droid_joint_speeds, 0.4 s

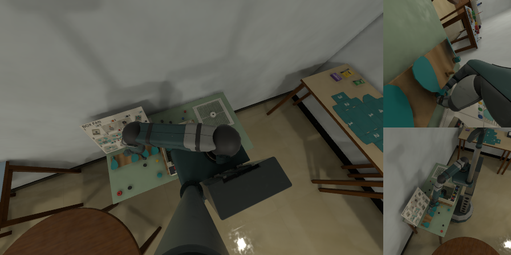R joints -61 90 77 -29 -35, 347 514 776, 39 -1 -92, 2 100 0, 4, tips 15 33 125, 16 60 125, 7 44 71. Torso joints 865. Base. Camera -8 153 1790, 34 -13 -93, -37 -93 0

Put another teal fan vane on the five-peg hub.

[0.00, -0.11, 0.12, -0.01, 0.00, 1.00, 0.000, 0.000, 0.000, 0.000, 0.000, 0.000, 0.000, 0.000, -0.008, 0.000, 0.000, 0.000, 0.000]
